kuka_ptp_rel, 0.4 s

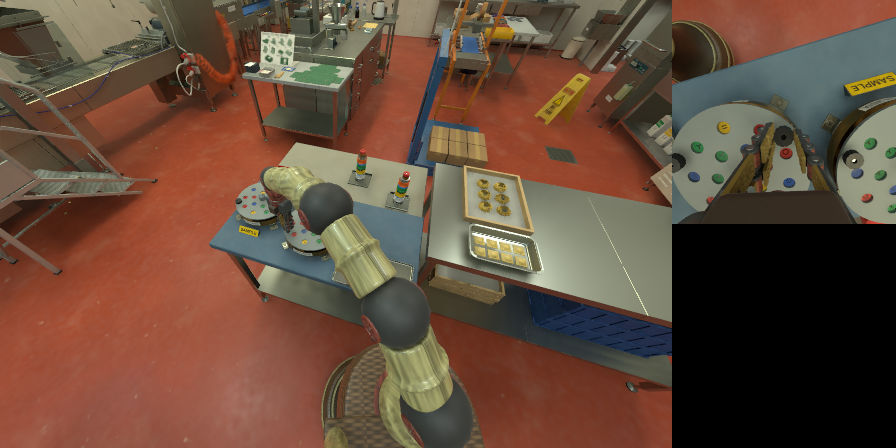R joints -32 45 20 56 0 58 -115, 677 403 960, 1 0 -100, 54 84 0, 30. Torso joints 280. Camera 55 195 1764, 61 -2 -79, -2 -100 0

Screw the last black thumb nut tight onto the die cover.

PTP_REL {A1 0.02, A2 0.23, A3 0.31, A4 0.12, A5 0.00, A6 -0.67, A7 -0.02}
GRIP(20.3)
